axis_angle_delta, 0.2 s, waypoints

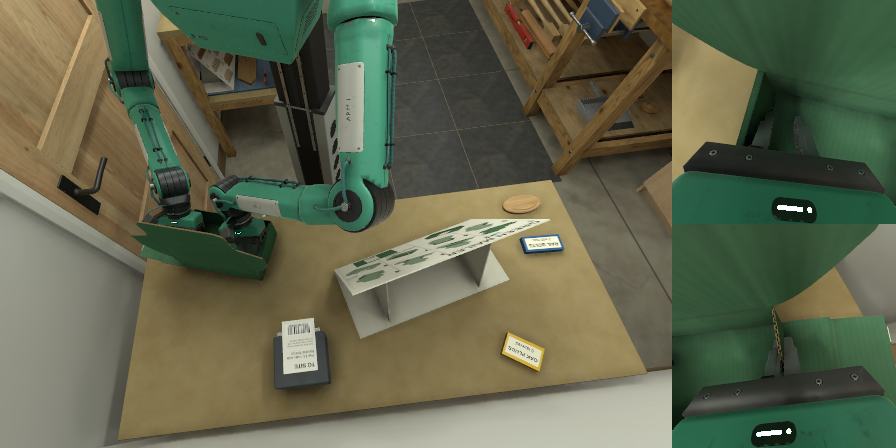R 476 -139 19, 55 11 -83, 19 -98 0, 2. L 440 60 22, 44 28 -85, 24 -95 -19, 29. Base. Camera 668 437 876, -42 -20 -89, -33 94 -6

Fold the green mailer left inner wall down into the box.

right position: 0.0 -0.4 -0.8; rotation: -0.54 0.43 -0.72 0.8; gripper: 0.1
left position: 0.1 0.6 -0.3; rotation: 0.27 -0.96 0.09 5.4; gripper: 3.2
base: 0.0 0.0 0.0
